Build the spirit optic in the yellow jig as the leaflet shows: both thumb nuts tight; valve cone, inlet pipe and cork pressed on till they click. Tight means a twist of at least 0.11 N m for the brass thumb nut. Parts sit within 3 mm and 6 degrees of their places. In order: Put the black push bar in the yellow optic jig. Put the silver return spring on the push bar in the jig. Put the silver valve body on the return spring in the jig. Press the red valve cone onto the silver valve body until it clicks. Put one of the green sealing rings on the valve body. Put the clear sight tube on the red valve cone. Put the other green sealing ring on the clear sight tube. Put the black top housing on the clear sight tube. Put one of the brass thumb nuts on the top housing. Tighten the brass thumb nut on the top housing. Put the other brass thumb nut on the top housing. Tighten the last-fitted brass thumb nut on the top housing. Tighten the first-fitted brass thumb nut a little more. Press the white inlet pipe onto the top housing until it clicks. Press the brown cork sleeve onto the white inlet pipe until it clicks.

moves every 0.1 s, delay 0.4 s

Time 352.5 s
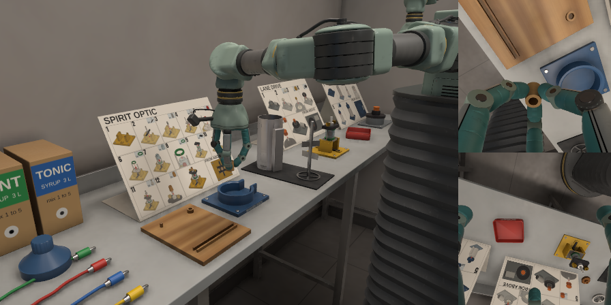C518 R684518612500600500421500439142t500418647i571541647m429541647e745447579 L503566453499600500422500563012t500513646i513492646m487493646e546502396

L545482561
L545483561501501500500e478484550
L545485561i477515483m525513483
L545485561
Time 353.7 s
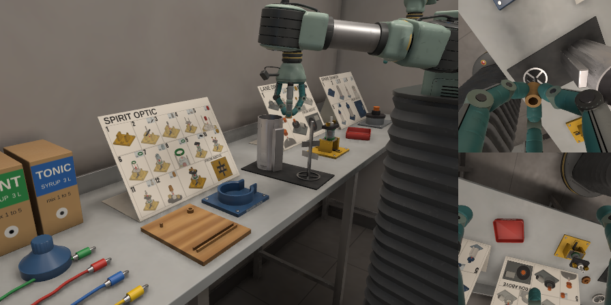C518 R684518612500600500421500439142t500418647i571541647m429541647e746447579 L550549517499600500423499564012t500513646i513492646m488492646e529490451

L546494561
L546495561
L545497561501501500500
L545499561
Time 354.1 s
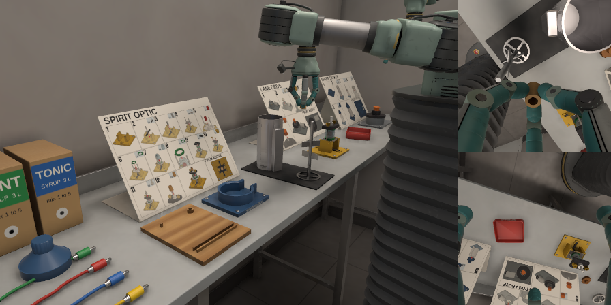C518 R684518612500600500421500439142t500418647i571541647m429541647e746447579 L566546540500600499423500564012t500513646i513492646m488492646e533487478

L544503561
L544507560
L543511559
L540517554
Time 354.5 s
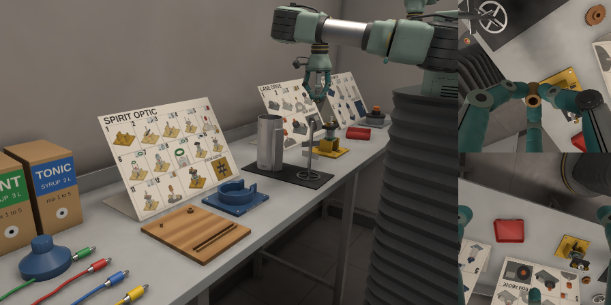C518 R684518612500600500421500439142t500418647i571541647m429541647e746447579 L582546562500600499424500565012t500513646i513492646m488492646e545487502

L535523547
L525530534
L516533522
L507532510
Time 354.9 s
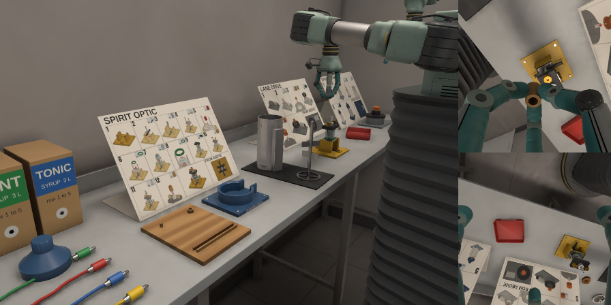C518 R684518612500600500421500439142t500418647i571541647m429541647e746447579 L599550586500600499424500565012t500513646i513492646m488492646e563489522

L502528504
L500517500
L500508498501501500500
hold
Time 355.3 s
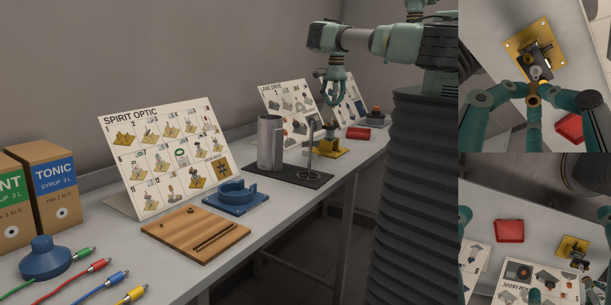C518 R684518612500600500421500439142t500418647i571541647m429541647e746447579 L605562594500600499424500565012t500513646i513492646m488492646e574497530

L500499498
hold
hold
L499500497
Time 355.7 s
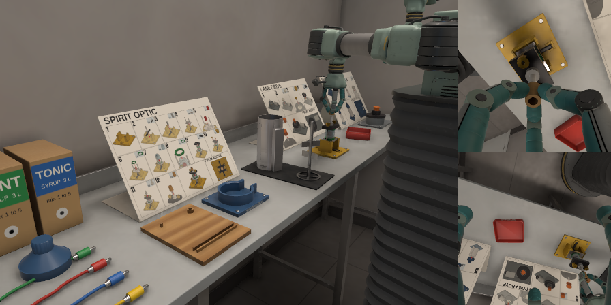C518 R684518612500600500421500439142t500418647i571541647m429541647e746447579 L605566594500600500424500565012t500513646i513492646m488492646e575500530

L498501496
L498503496
L499505497
L500506498
L500507498
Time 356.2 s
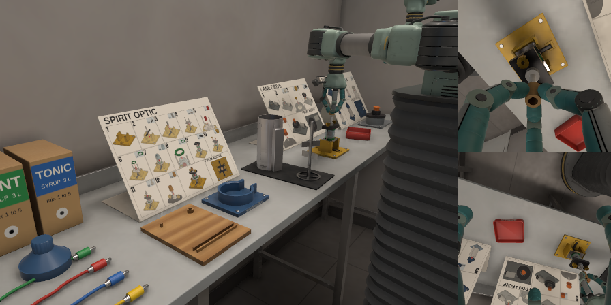C518 R684518612500600500421500439142t500418647i571541647m429541647e746447579 L605566594500600500424500565012t500513646i513492646m488492646e574500530

hold
hold
hold
hold
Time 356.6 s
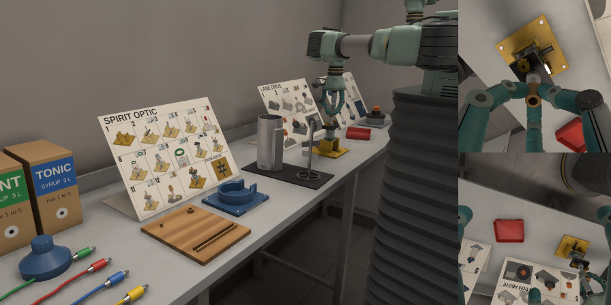C518 R684518612500600500421500439142t500418647i571541647m429541647e746447579 L605568593500600500424500565012t500513646i513492646m488492646e574502530

hold
hold
L499499497
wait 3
L499505498
L499511498
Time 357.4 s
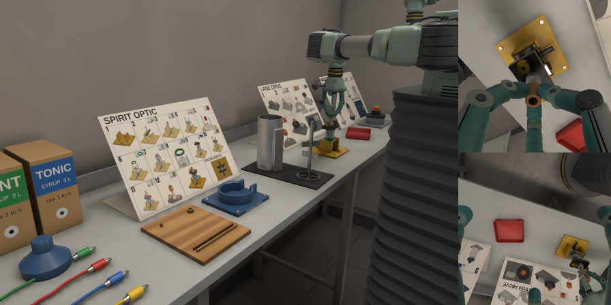C518 R684518612500600500421500439142t500418647i571541647m429541647e746447579 L605569593500600500424500565012t500513646i513492646m488492646e574502530

L499514498
L500512498
L500510498
L500508498
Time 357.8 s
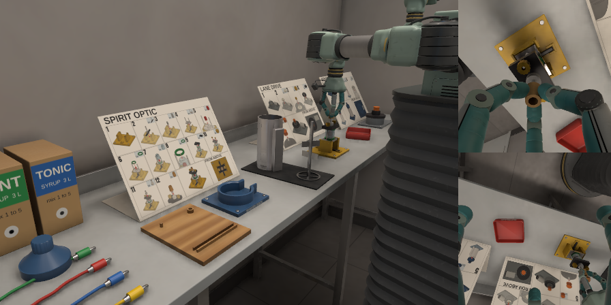C518 R684518612500600500421500439142t500418647i571541647m429541647e746447579 L604570593500600500424500565012t500513646i513492646m488492646e574503530

L499510497
L499512497
L499512498
hold
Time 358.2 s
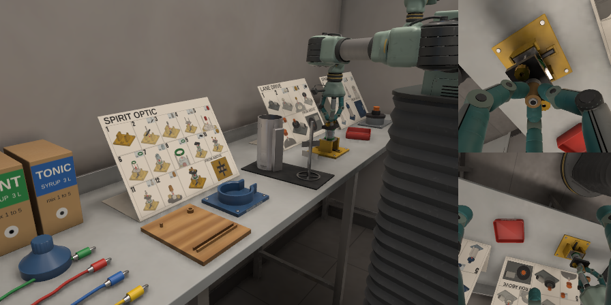C518 R684518612500600500421500439142t500418647i571541647m429541647e746447579 L605574593500600500424500565012t500513646i513492645m488492646e574505530

L499511497
hold
L499510497
L499509497
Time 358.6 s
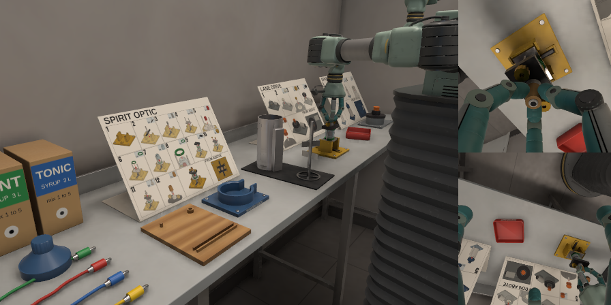C518 R684518612500600500421500439142t500418647i571541647m429541647e745447579 L605574593500600501424499565012t500513646i513492645m488492645e574506530

L499507497
L499504497
L499501497
L499498497
L499496497
L499494497
hold
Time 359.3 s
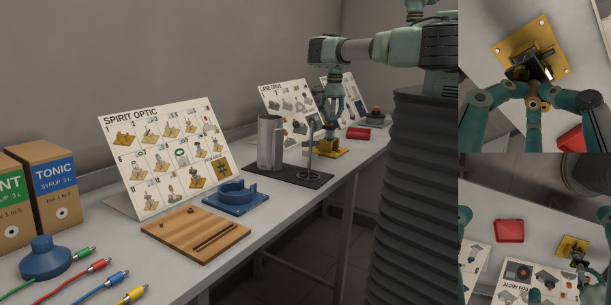C518 R684518612500600500421500439142t500418647i571541647m429541647e745447579 L605574593500600501424499565012t500513646i514493645m488492645e574506530

L500495497
hold
hold
hold
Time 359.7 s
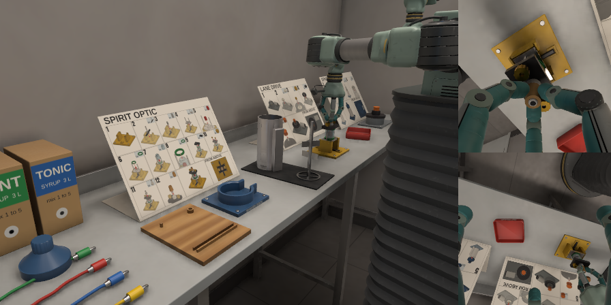C518 R684518612500600500421500439142t500418647i571541647m429541647e746447579 L604574593500600500424500565012t500513646i514493645m488492646e574505530

L500496499
hold
L500496498
hold
hold
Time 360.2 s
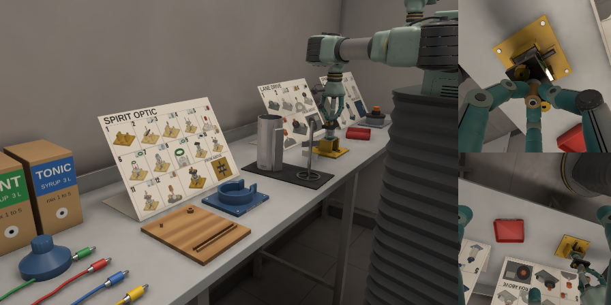C518 R684518612500600500421500439142t500418647i571541647m429541647e746447579 L604573593500600500424500565012t500513646i514493645m488492646e574505529

hold
L500500498i475514483m523515483
L500501498
L500501498
hold
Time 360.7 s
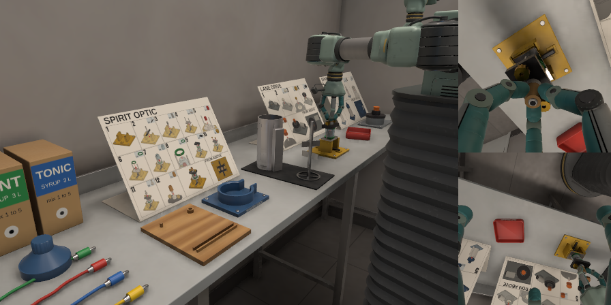C518 R684518612500600500421500439142t500418647i571541647m429541647e746447579 L604573593500600500424500565012t500513646i514493645m488492646e574504530

hold
Lt500485492i481511488m519511488
Lt500495498i493504497m507504497
Lt500501500i501500500m499500500
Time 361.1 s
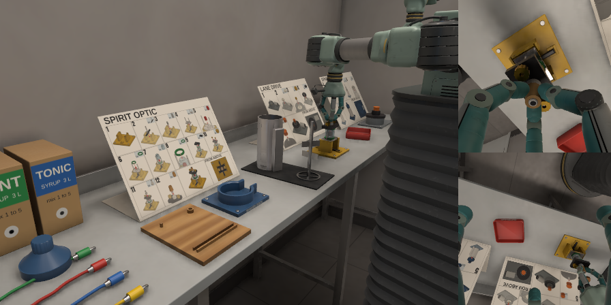C518 R684518612500600500421500439142t500418647i571541647m429541647e746447579 L604574593500600500424500565012t500513646i514492645m488492646e574505530

Lt500502500i502499500m498499500
Lt500503499i502498499m497499499
Lt500504499i503498499m497498499
Lt500508500i505497501m495497500
Li504498501m495497501
Lm496498501
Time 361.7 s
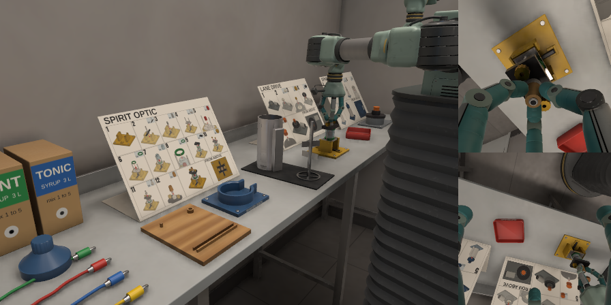C518 R684518612500600500421500439142t500418647i571541647m429541647e746447579 L604574593500600500424500565017t500515646i515491646m485491646e574505530

L500499498
L500498498
L500491498
L500482498
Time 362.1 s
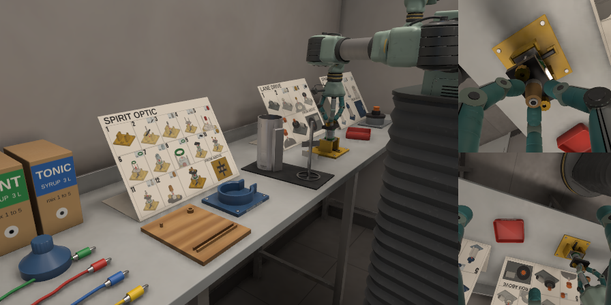C518 R684518612500600500421500439142t500418647i571541647m429541647e746447579 L604574593500600500424500565029t500523646i519489646m481488646e574505530

L500470498
L499463497
L494459496
L489460494
L480465491
